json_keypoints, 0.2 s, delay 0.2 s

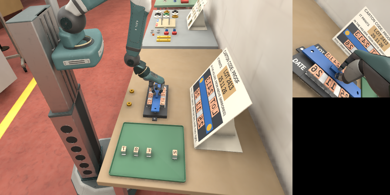R 409 -77 59, 0 -3 -100, 98 -21 0, 1, tips 15 35 124, 16 57 125, 7 45 63. Base. Camera 296 -849 671, 5 77 -63, 99 -11 -5
{"arm": {"points": [409.4, -72.9, 178.6, 398.9, -74.7, 58.6, 419.1, -79.0, 58.7], "thumb": [15.3, 35.3, 124.3], "index": [16.0, 57.0, 125.1], "middle": [6.5, 44.9, 62.9]}, "base": [0.0, 0.0, 0.000]}

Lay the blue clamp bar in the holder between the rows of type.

{"arm": {"points": [408.4, -71.3, 176.0, 398.3, -73.6, 56.0, 417.9, -77.7, 56.1], "thumb": [16.7, 48.5, 119.8], "index": [18.0, 44.6, 120.4]}}
